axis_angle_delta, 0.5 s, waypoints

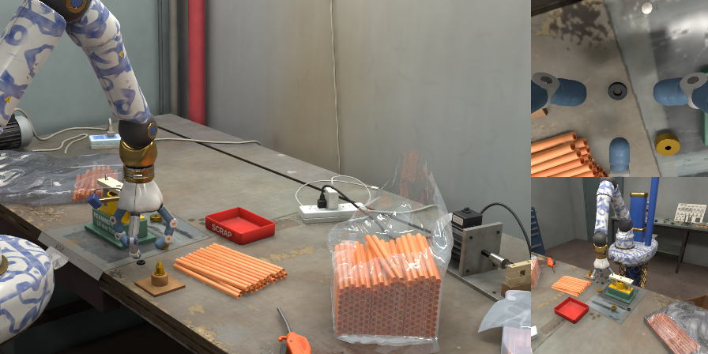R 443 53 30, 0 0 -100, 70 71 1, 57, tips 0 -36 136, 32 18 137, -32 19 137. Base. Camera -387 -1312 718, 61 72 -32, 77 -64 2

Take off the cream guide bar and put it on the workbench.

position: 1.3 3.8 10.6; rotation: -0.03 0.05 -1.00 11.4; gripper: 5.5; thumb: 0.0 0.2 0.0; index: -0.2 -0.1 0.0; middle: 0.1 -0.1 0.0
base: 0.0 -0.1 0.0
